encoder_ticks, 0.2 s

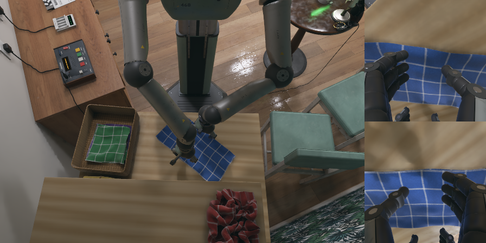R joints 75 0 -128 54 -51 8 -81, 562 -58 800, -1 -1 -100, -60 -80 1, 56, tips 0 -38 145, 23 36 147, 0 36 147, -23 37 147. L joints 56 14 -93 77 -70 -29 21, 442 35 800, -1 0 -100, 61 79 -1, 56, tips 0 37 145, 23 -36 146, 0 -36 146, -23 -36 147. Torso joints 883. Base. Camera 874 -39 2008, -38 -3 -93, -1 100 -3
2898,2052,590,2664,1473,2134,1125,56,0,-38,145,23,36,147,0,36,147,-23,37,147,2680,2209,991,2926,1250,1715,2287,56,0,37,145,23,-36,146,0,-36,146,-23,-36,147,883,0,0,2048

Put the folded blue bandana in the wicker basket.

2867,2029,589,2608,1473,2136,1097,56,0,-38,145,23,36,146,0,36,147,-23,37,147,2664,2209,985,2904,1283,1714,2265,56,0,38,145,23,-37,147,0,-37,147,-23,-37,147,882,0,0,2048
